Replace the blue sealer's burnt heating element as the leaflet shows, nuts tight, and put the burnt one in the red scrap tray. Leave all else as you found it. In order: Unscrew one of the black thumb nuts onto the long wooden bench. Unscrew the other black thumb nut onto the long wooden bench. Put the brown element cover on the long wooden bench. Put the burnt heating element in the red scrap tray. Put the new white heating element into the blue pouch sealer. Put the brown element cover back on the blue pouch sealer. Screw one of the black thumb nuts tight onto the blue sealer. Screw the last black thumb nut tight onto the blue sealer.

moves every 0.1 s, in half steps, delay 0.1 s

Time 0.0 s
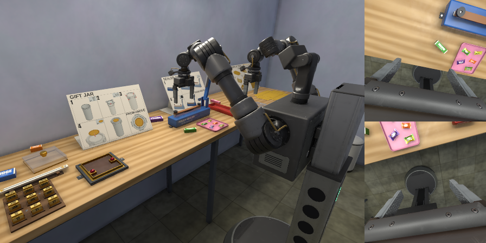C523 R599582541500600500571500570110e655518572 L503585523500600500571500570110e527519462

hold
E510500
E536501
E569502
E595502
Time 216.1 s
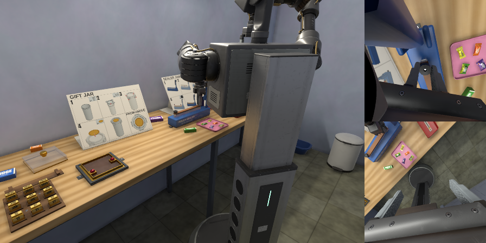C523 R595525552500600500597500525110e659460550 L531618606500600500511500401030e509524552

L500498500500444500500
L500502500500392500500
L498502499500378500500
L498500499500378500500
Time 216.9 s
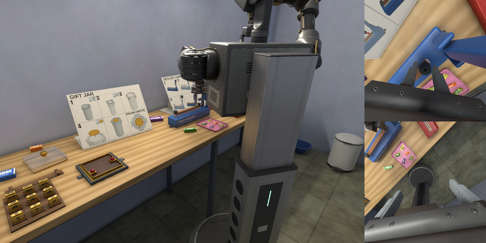C523 R595525552500600500597500525110e659460551 L531618606500600500599500489033e508530552

L500498500500556500500
L502500501500610500500e504470501
L502500501500624500500
L500500500500624500500e501482498
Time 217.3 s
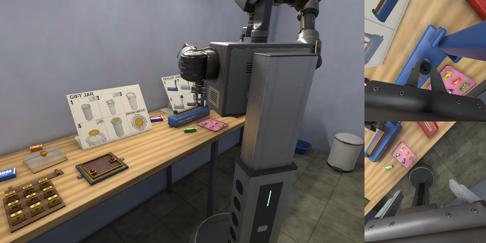C523 R595525551500600500597500525110e658460551 L531618606500600500580500440024e509526552

L500500500500624500500
L500500500500624500500e500496500
L500500500500616500500
L500500500500576500500e500502500
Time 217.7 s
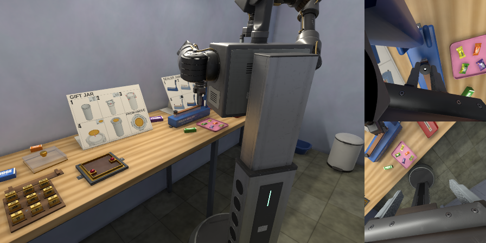C523 R595525552500600500597500525110e658460551 L531618606500600500509500400024e509524552

L500500500500532500500
hold
hold
L499500502500500500500
hold
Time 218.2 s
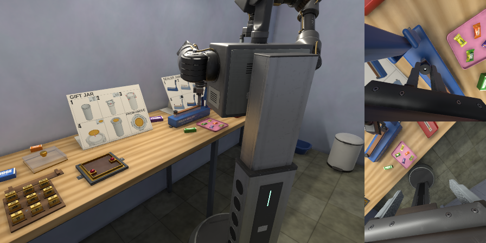C523 R595525552500600500597500525110e658460550 L531618606500600500495500400024e509524552

hold
L500500503500454500510
L502500501500408500500
L502500501500380500500
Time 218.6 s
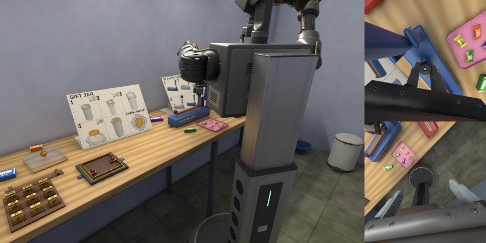C523 R595525552500600500597500525110e658460550 L531618606500600500513500401024e509526552

L500502500500374500500
L498502499500376500500e498520499
L498502499500378500500e500510497
L498500499500376500500e500502497
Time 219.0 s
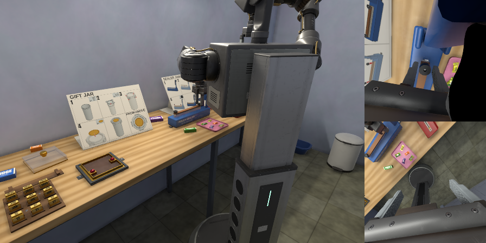C523 R595525552500600500597500525110e659460551 L531618606500600500582500443034e508530552

L501502498500392500466e501500498
L500498500500470500500
L501500498500556500500
L500500500500610500500
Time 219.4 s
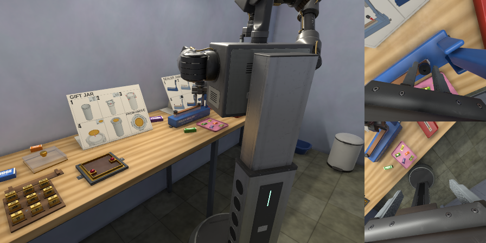C523 R595525552500600500597500525110e658460551 L531618606500600500599500485026e508529552

L503500500500624500500e503470500
L500500500498624499500
L500500500498622499500e502488501
L500498500500624500500e498498499
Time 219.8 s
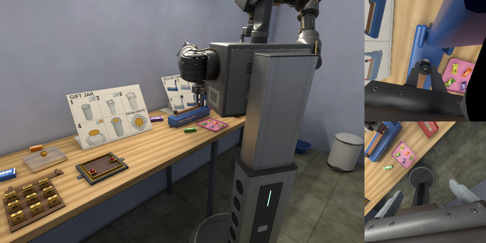C523 R595525552500600500597500525110e658460551 L531618606500600500557500418025e509525552

L500498500500608500510
L500498500500530500508
L500498500500444500500
L502498501500390500500
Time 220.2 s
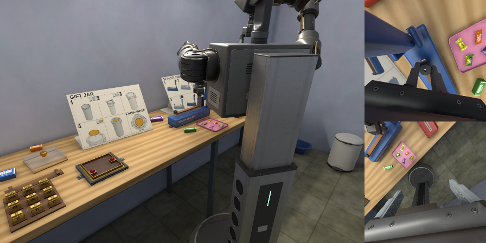C523 R595525552500600500597500525110e658460550 L531618606500600500514500401033e508525552

L500502500500376500500
L498502499500376500500
L498500499498378499500e502516501
L498500499498378499500e502502501
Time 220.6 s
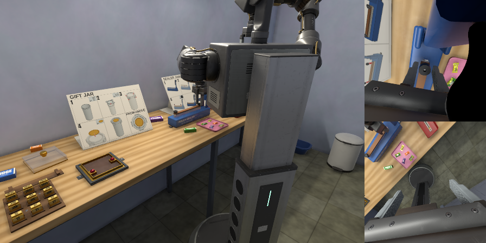C523 R595525552500600500597500525110e659460550 L531618606500600500583500444033e508531552

L500498500500392500466e500494500
L501500498500470500500
L500498500500558500500
L503500500500610500500e503472502
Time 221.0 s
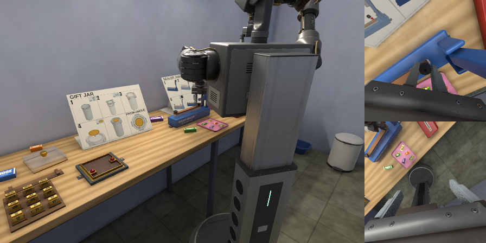C523 R595525552500600500597500525110e658460551 L531618606500600500599500485026e508529552

L503500500500622500500
L501500498500624500500
L500500500500622500500e501492498
L500500500500622500500
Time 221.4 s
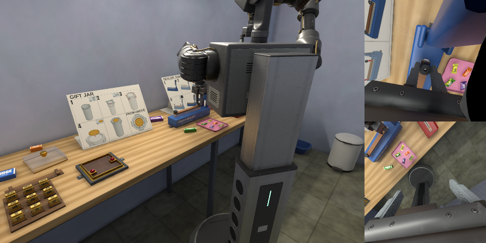C523 R595525552500600500597500525110e659460551 L531618606500600500557500418026e509524552

L500500500500608500510e499500502
L500500500500530500508
L500500500500442500500
L500500500500390500500
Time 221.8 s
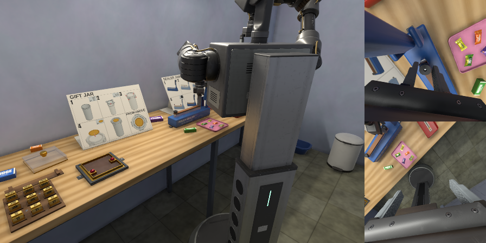C523 R595525552500600500597500525110e659460551 L531618606500600500515500401036e508526552

L500500500500378500500
L498500499500378500500
L498500499500376500500e500514500
Re500500500 L498500499500376500500e503504500
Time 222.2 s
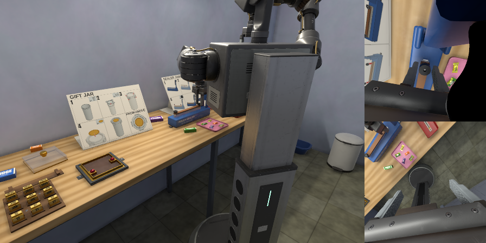C523 R595525552500600500597500525110e659460551 L531618606500600500582500443034e508531552

L500498500500394500466e502496501
Re499504494 L501500498500470500500
L500498500500558500500e499478502
L500502500500610500500
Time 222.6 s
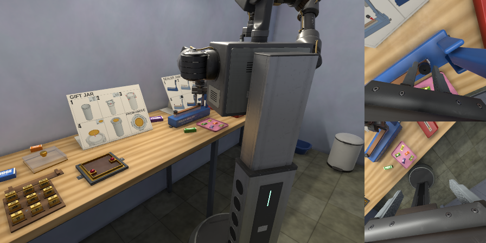C523 R595525552500600500597500525110e659460550 L531618606500600500599500485026e508529552

L502500501500624500500
L500500500500624500500
L500500500500622500500e504484498
L500500500500622500500e503492500
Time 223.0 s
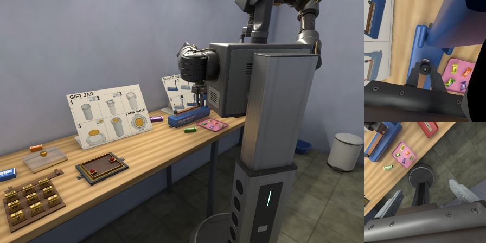C523 R595525552500600500597500525110e658460550 L531618606500600500556500417024e508525552

L500498500500608500510e503498500
L500498500500530500500
L500498500500442500500
L500500500500390500500
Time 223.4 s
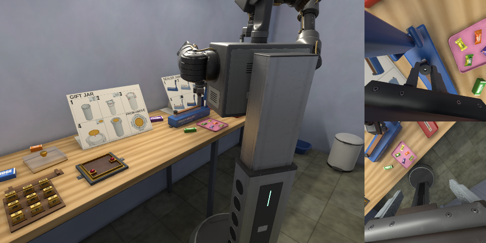C523 R595525552500600500597500525110e659460550 L531618606500600500515500401034e508526552

L500500500499378502500
L498500499500376500500
L500500497500376500500e497512500
L498502499500378500500e498502499
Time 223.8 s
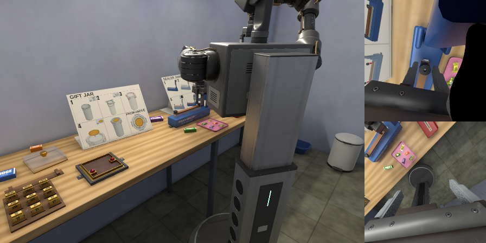C523 R595525552500600500597500525110e659459551 L531618606500600500583500444034e508531552

L500500500500394500466e502494501
L500500500500470500500
L500496500500556500500
L500500500500608500500e503472500
